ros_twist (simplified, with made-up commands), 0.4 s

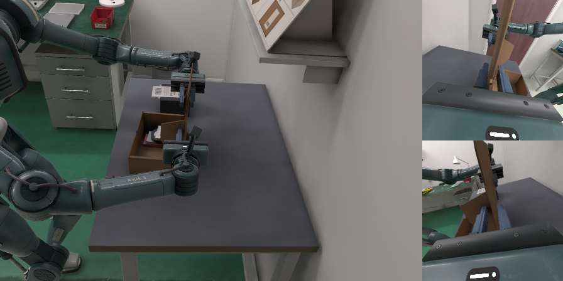R 590 -73 1001, -1 99 -16, 100 1 -1, 22. L 591 85 1002, -1 -99 -16, -100 1 0, 19. Base. Camera 585 -843 1605, 8 78 -63, 100 -3 8

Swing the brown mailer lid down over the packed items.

right_twist: {linear: {x: 0.001, y: 0.000, z: 0.000}, angular: {x: 0.00, y: -0.01, z: 0.00}}
right_gripper: {position: 0.016}
left_twist: {linear: {x: 0.001, y: 0.000, z: 0.001}, angular: {x: 0.00, y: 0.01, z: 0.01}}
left_gripper: {position: 0.014}
cmd_vel: {linear: {x: 0.000, y: 0.000}, angular: {z: 0.000}}
